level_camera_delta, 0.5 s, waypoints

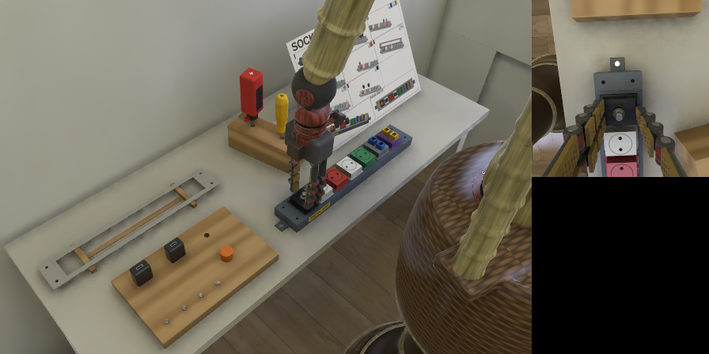R 87 812 743, -1 100 0, -68 0 73, 43. Base. Camera 879, 0 72 69, 100 0 0

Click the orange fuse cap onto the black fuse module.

R462468467500500500500 B500500500
